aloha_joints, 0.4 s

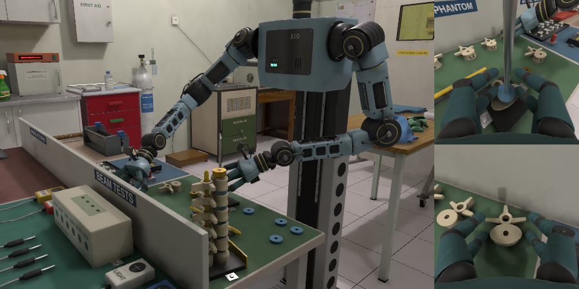R joints 33 35 -58 61 69 -10 72, 630 -225 34, 74 34 -59, 42 -91 0, 69, tips 19 -43 131, 19 42 131, -19 42 131, -19 -43 131. L joints -17 16 -36 105 4 -18 88, 400 -19 76, 69 -57 -44, -63 -77 1, 25, tips 19 20 131, 19 -21 131, -19 -21 131, -19 22 131. Torso joints 816. Base. Camera 1064 781 484, -61 -74 -26, -77 64 0
[-0.298, 0.272, -0.633, 1.834, 0.077, -0.312, 1.531, 0.22, 0.019, 0.020, 0.131, 0.019, -0.021, 0.131, -0.019, -0.021, 0.131, -0.019, 0.022, 0.131, 0.572, 0.617, -1.012, 1.068, 1.204, -0.174, 1.263, 0.62, 0.019, -0.043, 0.131, 0.019, 0.042, 0.131, -0.019, 0.042, 0.131, -0.019, -0.043, 0.131, 0.816, 0.000, 0.000, 0.000]

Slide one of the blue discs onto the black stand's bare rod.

[-0.293, 0.266, -0.635, 1.806, 0.078, -0.296, 1.527, 0.23, 0.019, 0.020, 0.131, 0.019, -0.021, 0.131, -0.019, -0.002, 0.124, -0.019, 0.003, 0.124, 0.577, 0.614, -1.024, 1.056, 1.227, -0.167, 1.245, 0.62, 0.019, -0.043, 0.131, 0.019, 0.043, 0.131, -0.019, 0.043, 0.131, -0.019, -0.043, 0.131, 0.816, 0.000, 0.000, 0.000]
